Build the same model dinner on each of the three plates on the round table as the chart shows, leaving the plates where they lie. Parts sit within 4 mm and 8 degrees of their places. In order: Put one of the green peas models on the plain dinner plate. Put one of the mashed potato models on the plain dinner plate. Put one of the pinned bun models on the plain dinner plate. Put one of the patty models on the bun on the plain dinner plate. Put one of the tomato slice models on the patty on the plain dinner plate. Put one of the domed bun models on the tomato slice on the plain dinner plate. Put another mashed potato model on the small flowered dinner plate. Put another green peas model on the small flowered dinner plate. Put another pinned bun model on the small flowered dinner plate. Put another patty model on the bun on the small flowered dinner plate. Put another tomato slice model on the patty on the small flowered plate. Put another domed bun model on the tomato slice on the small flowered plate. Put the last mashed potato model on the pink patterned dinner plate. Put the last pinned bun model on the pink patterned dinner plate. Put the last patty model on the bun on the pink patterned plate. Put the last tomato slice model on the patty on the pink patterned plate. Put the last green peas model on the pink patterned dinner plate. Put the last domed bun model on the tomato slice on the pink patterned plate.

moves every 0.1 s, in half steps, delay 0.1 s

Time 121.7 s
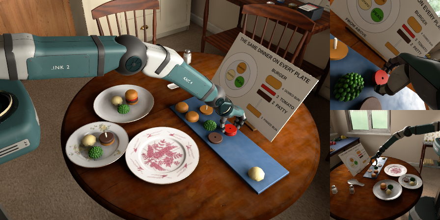C541 R565697448500600500591500542046t516515624i524576626m506577625e477590403

R497486498
R490472497
R470466492
R445464486500498500500
R420466483500496500500
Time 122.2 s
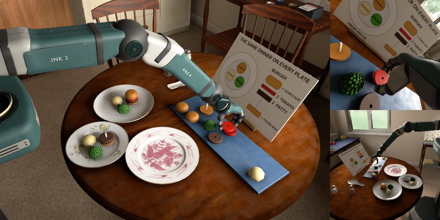C541 R560691447500600500591500542046t516515624i524576626m506577625e478580404

R402472482499496502500
R395480485499494502500
R390486489499492502500
R388494492499492502500
R388498497499490502500
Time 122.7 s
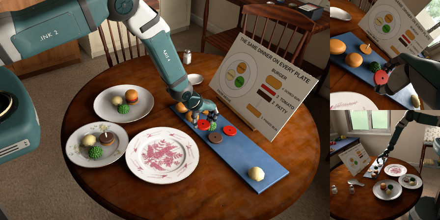C541 R533685443501600500588499547046t516515624i524576626m506577625e474556406

R389500495499490502500
R387500494499490502500
R387498494499490502500
R387500494499488502500
R388502492500488500500
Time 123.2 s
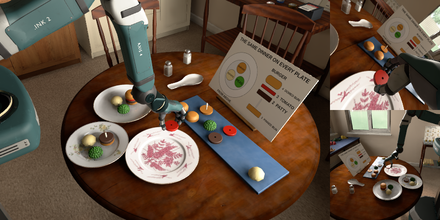C541 R503684440500600500583500556046t516515624i524576626m506577625e467546411

R390502493500486500500
R390502493499484502500
R387502494499484502500
R387502494499482502500
R393502493499482502500
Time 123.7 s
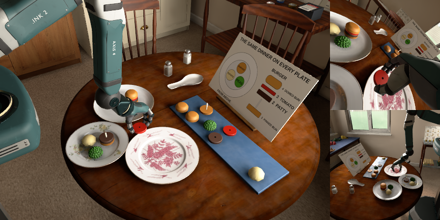C541 R473685438500600500574500567046t516515624i524576626m506577625e460544419

R405502492500482500500
R420502494502484501500
R441502498502488501500
R461502500499492502500
R478502501499494502500
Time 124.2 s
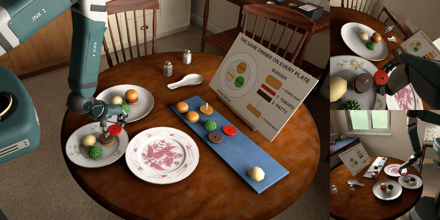C541 R453685436500600500564500577046t516515624i524576626m506577625e452547428

hold
hold
hold
R492500502500498500500
R483502501500496500500
R478504501500494500500
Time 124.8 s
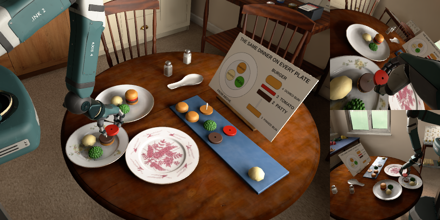C541 R450685436500600500562500578046t516515624i524576626m506577625e450548430

R478504501500494500500t500516498
R478508501500494500500
R481512500500494500500
R489514503
R496514502
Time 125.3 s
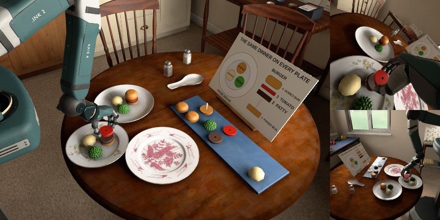C541 R445687436500600500558500582046t515515625i524576626m506577625e447551434

R500510500
hold
hold
hold
R500510500
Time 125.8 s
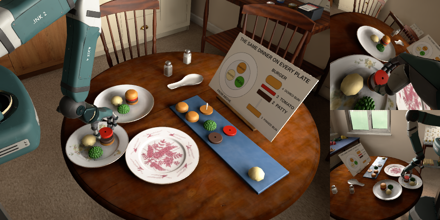C541 R444689437500600500557500582046t515515625i524576626m506577625e447553435

R502520501
R503520499
R503516499t500512498i500494499m500495499
Rt500504500i500498500m500498500
R500502500t500499500i500501500m500501500
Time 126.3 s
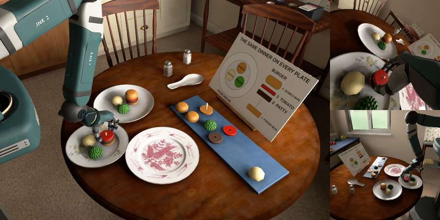C541 R445694437500600500558500582046t515515625i524576626m506577625e448557435

Rt500497500i500504500m500503500
Rt500495500i500505500m500505500
Rt500494500i500508500m500507500
Rt500497500i500505500m500505500
Rm500502500
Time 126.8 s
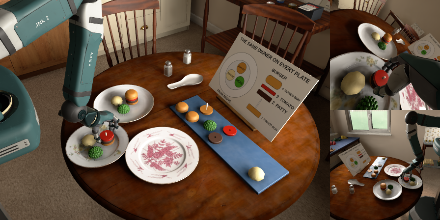C541 R445693437500600500558500582059t515509625i524583626m507583625e448558435

Rt500501500
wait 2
R500486500
R502472501500502500500
R511466502500504500500
R523466504500506500500t500499500i500501500m500501500
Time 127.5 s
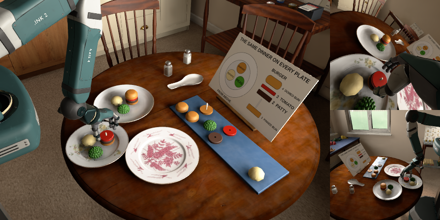C541 R445690437500600500558500581060t515509625i524584626m507584625e448554435

R544474512500508500500
R566482523500512500500
R580490533500512500500m500501500
R589496546500512500500t500499500
R589502555500508500500
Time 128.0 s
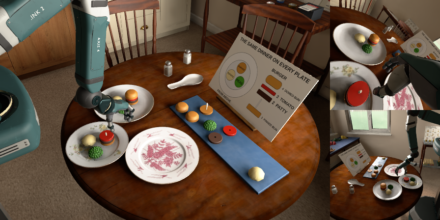C541 R461685443500600500566500576061t515509625i524585626m507585625e451545428

R586504560500506500500
R586506560500506500500
R587504558
R587502558501504498500
R588502559501504498500
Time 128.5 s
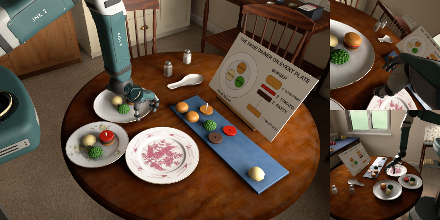C541 R484686459500600500570501572062t515508625i524585626m507585625e455546425

R587504558501504498500
R587504558501504498500
R585506557
R581508555500502500500
R569512548500502500500
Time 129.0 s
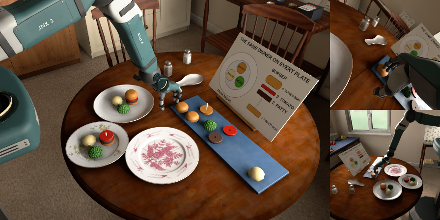C541 R507687475500600499572501570062t515508625i524585626m507585625e460555425

R556514540501502498500
R539514528
R527512518
hold
R503502502
